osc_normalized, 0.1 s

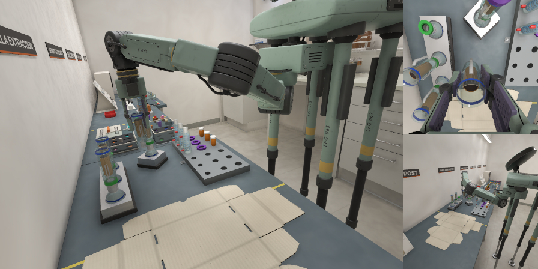R 703 -112 1003, -1 0 -100, -100 -2 1, 35. Base. Camera 758 586 1200, -34 -87 -36, -91 40 -8

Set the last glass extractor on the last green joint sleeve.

[0.119, -0.066, 0.054, 0.000, 0.000, 0.000, 0.47, 0.000, 0.000, 0.000]
